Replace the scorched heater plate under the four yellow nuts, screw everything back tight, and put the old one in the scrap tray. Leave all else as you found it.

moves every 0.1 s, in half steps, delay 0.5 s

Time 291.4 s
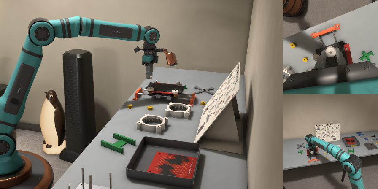C521 R511644702500600500536500593031

hold
hold
R499498499
hold
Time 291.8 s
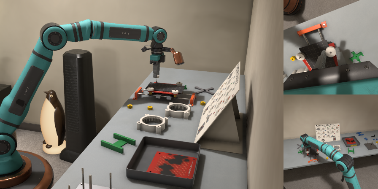C521 R520647712500600499535501594031

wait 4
R498496496
hold
hold
R499498499
hold
hold
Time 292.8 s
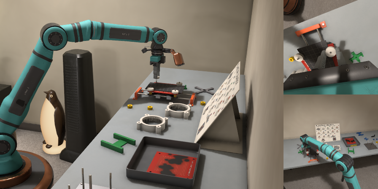C521 R520648713500600500535500594031

R497498500
R497500500
R497504500
R499508499
R499510499
R499512499
R499512499
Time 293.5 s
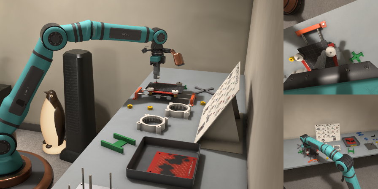C521 R520648712500600500535500594031

R499512499
R499510499
R499510499
R499512499
